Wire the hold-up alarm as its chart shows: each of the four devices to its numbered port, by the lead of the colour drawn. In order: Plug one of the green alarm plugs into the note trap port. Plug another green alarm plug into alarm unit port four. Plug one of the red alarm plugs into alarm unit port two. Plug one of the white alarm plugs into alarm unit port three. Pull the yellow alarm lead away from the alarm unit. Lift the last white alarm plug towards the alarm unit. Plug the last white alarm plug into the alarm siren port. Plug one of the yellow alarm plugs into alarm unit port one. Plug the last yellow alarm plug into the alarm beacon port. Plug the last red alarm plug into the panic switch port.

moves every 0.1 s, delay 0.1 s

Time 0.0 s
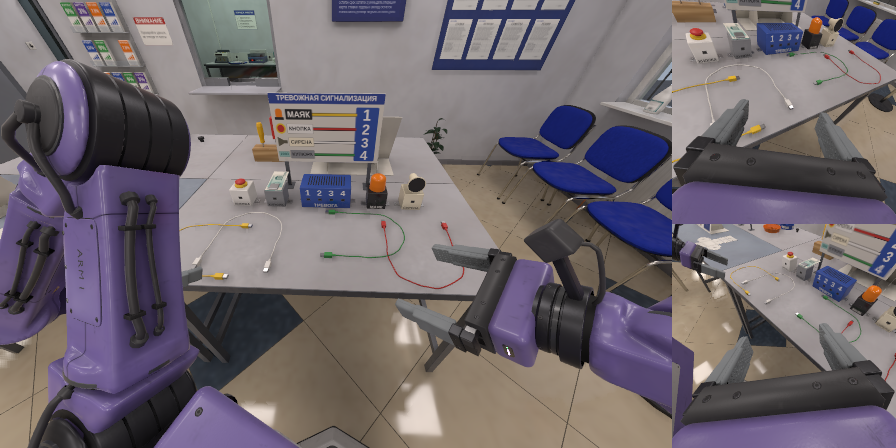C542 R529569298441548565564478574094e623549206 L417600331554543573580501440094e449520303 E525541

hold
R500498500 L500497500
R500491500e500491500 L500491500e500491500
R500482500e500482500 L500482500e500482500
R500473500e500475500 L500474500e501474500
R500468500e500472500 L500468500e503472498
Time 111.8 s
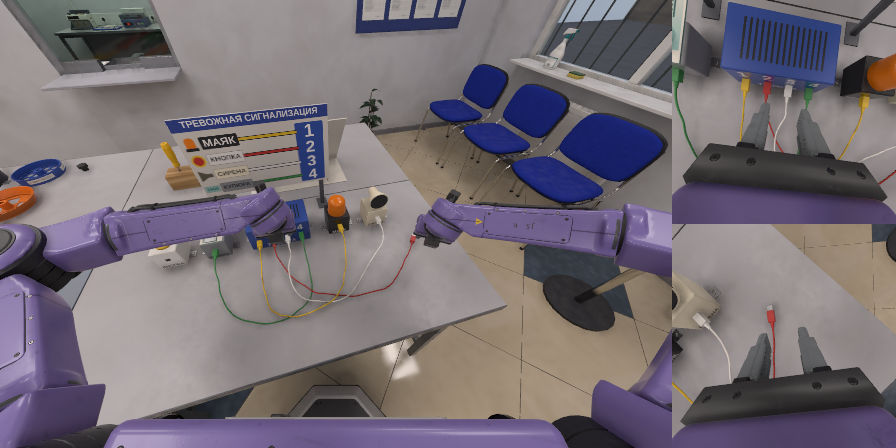C549 R567638356520587545592499462039e614553278 L457626350490588546598500521040e390568290 E500549

R492524517 L435488475501502501500
R499516509 L435489475501502500500
L435489475501502500500
L435489475
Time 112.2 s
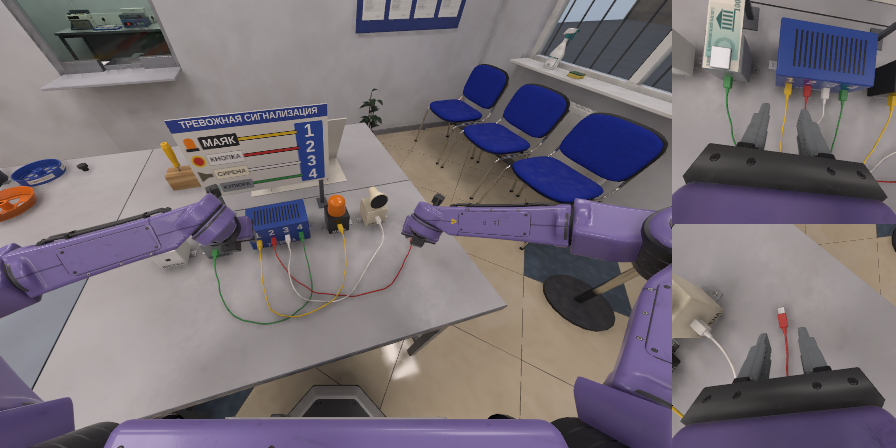C549 R564646362520587546592500460039e607557288 L432622341492587548598499518040e370571263 E500549

R500500500 L434489475500502501500
L434489475500502501500
L434489476501502501500
R500500500 L437489477e500518437
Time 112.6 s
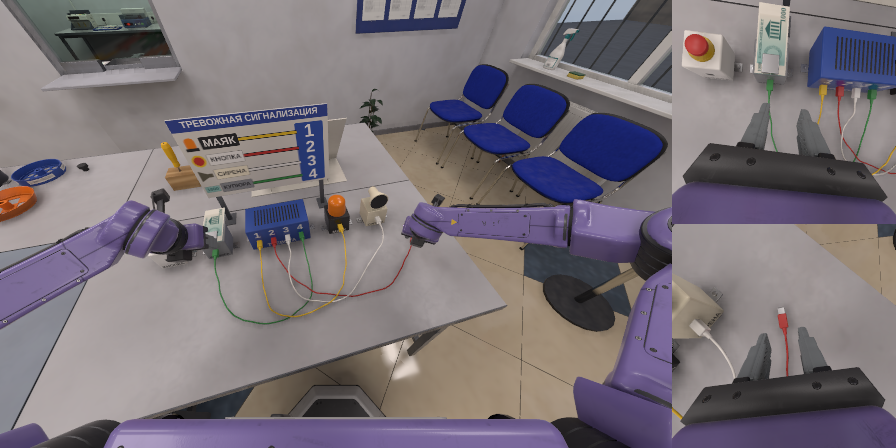C549 R564646362520587546592500460039e607557288 L413619334493587549599500516040e365575244 E500549

L442490478501501501500e504513444
L452492482e506510459
Re501503500 L465495487e505507472
L479496493
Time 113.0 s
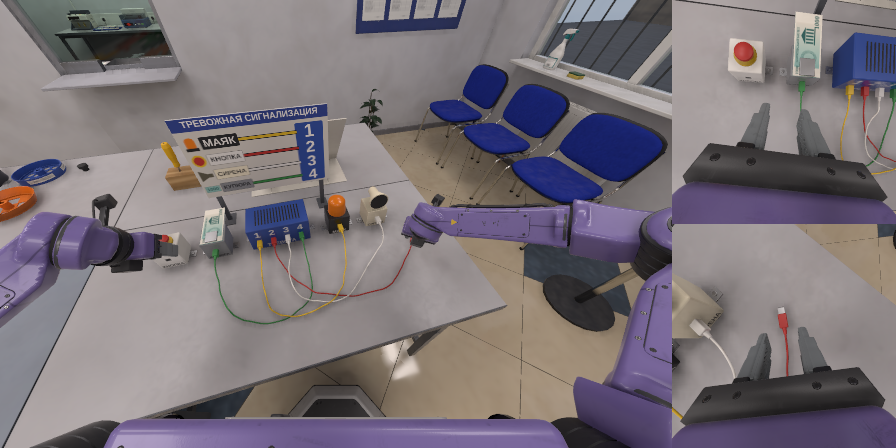C549 R564646362520587546592500460039e607557288 L394615327493586550599500515040e366581224 E500549

hold
L497499499
hold
hold
R502509505
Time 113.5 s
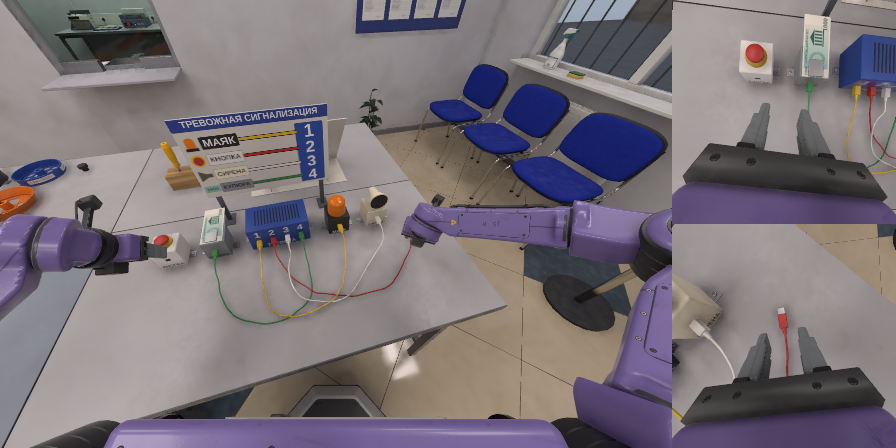C549 R564646362520587546592500460039e608558288 L390615326492586550599500515040e367582220 E500549

R503517510
R505523513
R504522512500499500500
R504519510
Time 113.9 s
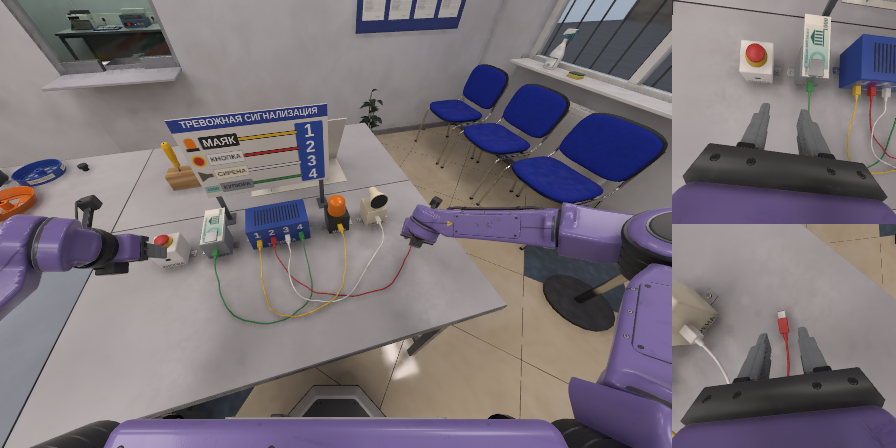C549 R565651365520587546592500460039e606560289 L390615326492586550599500515040e367582220 E500549

R503516508
R504514507 L500500499
R503513506
R502509505
